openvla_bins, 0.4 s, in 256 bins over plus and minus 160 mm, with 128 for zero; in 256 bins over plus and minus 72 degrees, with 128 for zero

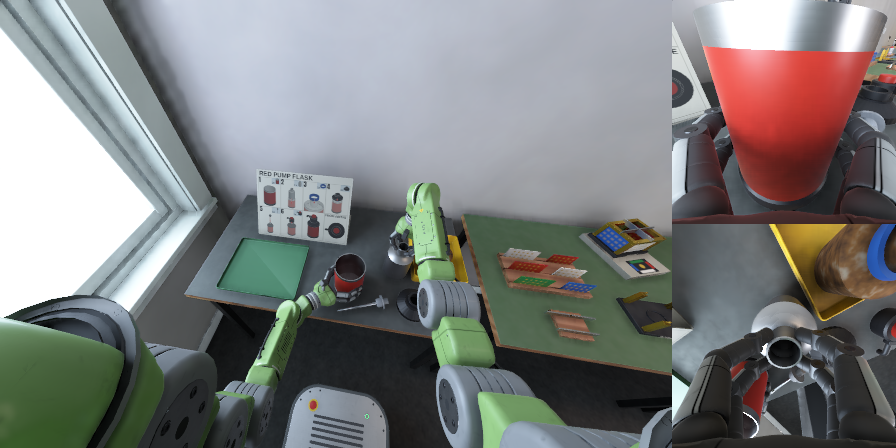R 251 86 834, 0 66 76, 78 48 -41, 23, tips 19 -19 147, 18 20 147, -18 21 147, -18 -20 147. L 50 212 871, 80 -36 48, 59 61 -53, 103, tips 18 61 147, 18 -59 147, -18 -58 147, -18 60 147. Base. Camera 853, 0 -66 -75

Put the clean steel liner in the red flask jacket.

128 127 127 128 128 128 4 128 141 122 128 111 118 128 109 118 128 147 118 128 128 128 128 128 128 178 128 128 128 128 128 128 128 128 128 128 128 128 128 128 128
